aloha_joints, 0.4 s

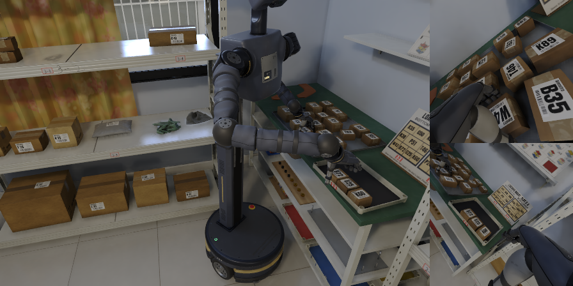R joints 55 49 -60 84 104 -61 -56, 559 -194 295, 3 13 -99, 23 96 14, 96, tips 15 -12 123, 21 106 124, 4 106 125, -13 107 122, -28 104 102. L joints -58 27 6 113 -24 -53 101, 129 444 44, 0 0 -100, -41 -91 0, 85, tips 15 3 125, 21 -97 125, 4 -96 126, -13 -97 122, -27 -96 107. Torso joints 924. Base. Camera 807 -1077 940, -60 61 -52, 73 68 -4
[-1.015, 0.463, 0.098, 1.970, -0.411, -0.922, 1.760, 0.89, 0.015, 0.003, 0.125, 0.021, -0.097, 0.125, 0.004, -0.096, 0.126, -0.013, -0.097, 0.122, -0.027, -0.096, 0.107, 0.967, 0.853, -1.051, 1.474, 1.816, -1.072, -0.984, 1.00, 0.015, -0.012, 0.123, 0.021, 0.106, 0.124, 0.004, 0.106, 0.125, -0.013, 0.107, 0.122, -0.028, 0.104, 0.102, 0.924, 0.000, 0.000, 0.000]

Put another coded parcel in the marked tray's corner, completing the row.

[-1.016, 0.463, 0.099, 1.971, -0.410, -0.923, 1.759, 0.78, 0.015, 0.000, 0.125, 0.021, -0.089, 0.125, 0.004, -0.090, 0.126, -0.012, -0.088, 0.122, -0.027, -0.087, 0.109, 0.967, 0.853, -1.051, 1.474, 1.816, -1.072, -0.984, 1.00, 0.015, -0.012, 0.123, 0.021, 0.106, 0.124, 0.004, 0.106, 0.125, -0.013, 0.107, 0.122, -0.028, 0.104, 0.102, 0.924, 0.000, 0.000, 0.000]
